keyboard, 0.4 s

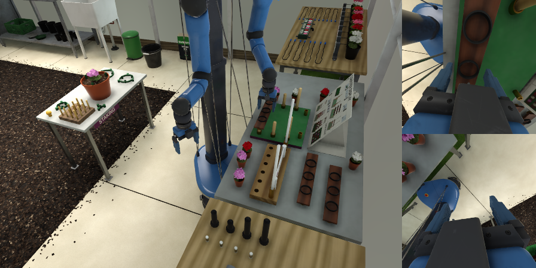R -132 876 919, 0 100 0, -81 0 -59, 94. L 316 997 1332, 0 100 1, 91 0 -41, 75. Base. Camera 1097, -5 66 75, 100 8 0

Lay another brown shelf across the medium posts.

L> d17 r63 s28 i4 e9 l3
